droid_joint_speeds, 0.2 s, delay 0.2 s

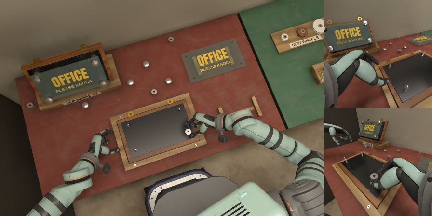R joints 14 39 -26 128 73 -65 59, 362 -64 69, -26 66 -71, 94 34 -2, 7, tips 13 26 104, 13 54 106, 5 37 54. L joints 32 87 -51 132 40 -27 104, 410 201 103, 0 -64 -77, -100 0 0, 31, tips 13 -9 104, 12 -70 105, 5 -36 62. Torso joints 227. Base. Camera 235 101 1163, 21 -9 -97, -32 -95 2

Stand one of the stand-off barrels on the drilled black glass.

[-0.07, -0.05, -0.04, -0.13, -0.05, 0.13, -0.20, 1.00, 0.000, 0.000, 0.000, 0.000, 0.000, 0.000, 0.000, 0.000, 0.000, 0.00, 0.00, 0.00, 0.00, 0.00, 0.00, 0.00, 0.61, 0.000, 0.000, 0.000, 0.000, 0.000, 0.000, 0.000, 0.000, 0.000, 0.000, 0.000, 0.000, 0.00]
